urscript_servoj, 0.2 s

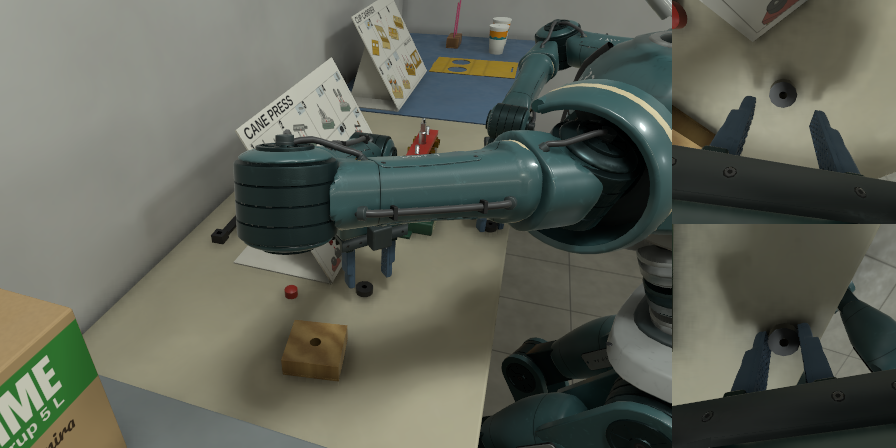R joints 87 26 -107 130 -105 78 -42, 278 -60 16, 1 0 -100, -54 -84 0, 28. L joints 109 66 -125 134 84 -72 45, 318 251 48, -1 0 -100, -36 -93 0, 55. Torso joints 339. Base. Camera -116 742 570, 60 -58 -55, -71 -71 -2
servoj([1.5105, 0.4520, -1.8617, 2.2629, -1.8279, 1.3677, -0.7275]) # right
rq_move(190) # right
servoj([1.9044, 1.1486, -2.1769, 2.3361, 1.4667, -1.2624, 0.7906]) # left
rq_move(128) # left
set_torso([0.339])
set_base([0.000, 0.000, 0.0000])

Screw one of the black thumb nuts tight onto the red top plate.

servoj([1.5457, 0.4588, -1.8223, 2.2825, -1.7708, 1.3916, -0.7283]) # right
rq_move(216) # right
